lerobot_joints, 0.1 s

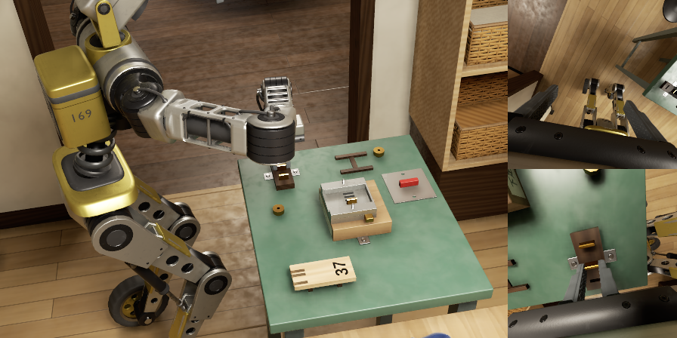R joints 104 61 -117 128 -94 74 -7, 338 -229 854, 0 0 -100, -96 30 0, 21. L joints 144 43 -112 105 -50 98 -123, 360 183 1136, 0 0 -100, 0 -100 0, 110. Torso joints 359. Camera -181 -1343 1873, 29 71 -64, 90 -43 -7
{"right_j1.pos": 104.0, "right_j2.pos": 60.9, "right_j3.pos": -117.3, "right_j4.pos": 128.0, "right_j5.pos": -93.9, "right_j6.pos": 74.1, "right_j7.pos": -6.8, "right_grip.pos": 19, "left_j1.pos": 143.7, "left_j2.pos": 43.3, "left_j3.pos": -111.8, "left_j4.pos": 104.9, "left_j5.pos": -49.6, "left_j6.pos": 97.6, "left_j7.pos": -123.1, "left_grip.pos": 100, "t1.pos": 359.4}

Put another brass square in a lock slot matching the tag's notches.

{"right_j1.pos": 105.6, "right_j2.pos": 61.5, "right_j3.pos": -116.2, "right_j4.pos": 128.4, "right_j5.pos": -91.9, "right_j6.pos": 75.8, "right_j7.pos": -7.3, "right_grip.pos": 0, "left_j1.pos": 143.8, "left_j2.pos": 43.3, "left_j3.pos": -111.8, "left_j4.pos": 105.0, "left_j5.pos": -49.6, "left_j6.pos": 97.6, "left_j7.pos": -123.1, "left_grip.pos": 100, "t1.pos": 359.4}
